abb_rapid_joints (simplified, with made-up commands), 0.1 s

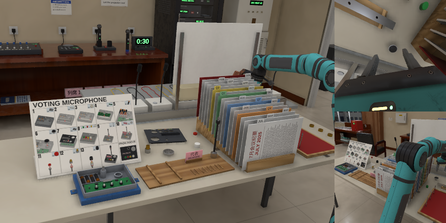R joints -14 18 83 5 73 -44, 833 204 135, 6 9 -99, -84 55 0, 66. Base. Camera -909 887 737, 92 -11 -37, -9 -99 7
MoveAbsJ [-13.5,18.5,83.3,4.7,73.4,-44.3], v10, fine, tool0;
g_MoveTo 66.1;
Set_base [0.0,0.0,0.0];

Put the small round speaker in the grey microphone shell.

MoveAbsJ [-15.2,21.1,84.9,5.0,69.0,-44.8], v400, fine, tool0;
